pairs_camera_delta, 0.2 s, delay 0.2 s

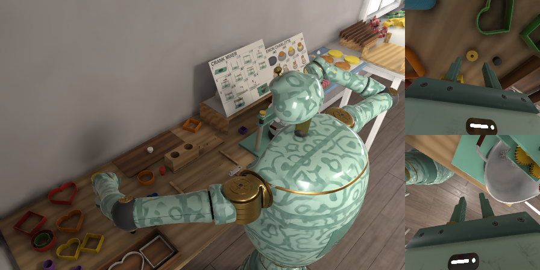R 459 -107 1400, -1 77 64, 5 -64 77, 31. L -345 334 1259, 0 77 64, 92 25 -30, 48. Base. Camera 1943, 0 -76 -65

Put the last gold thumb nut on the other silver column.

R: position x=+0 y=+0 z=+0 | L: position x=+0 y=+12 z=+20
